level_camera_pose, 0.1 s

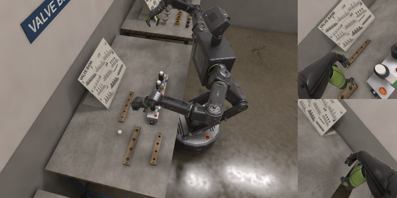R 29 993 1508, -1 100 0, -99 -1 -13, 44, tips 15 17 124, 24 77 125, 6 77 125, -10 41 66, -22 39 60. L -59 1071 742, -2 100 1, 86 3 -51, 42, tips 15 -18 124, 24 -75 126, 6 -75 126, -10 -40 64, -22 -39 59. Base. Camera 1212, 0 80 61, 100 1 0
R507748627499600500401499487044t500500500i500500500m500500500r500500500l500500500 L485768435498600501586503449042t500500500i500500500m500500500r500500500l500500500 B500500500

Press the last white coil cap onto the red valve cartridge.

R507748627499600500401499487045r500500499 L475773428497600500595503468043m500501500r500500501
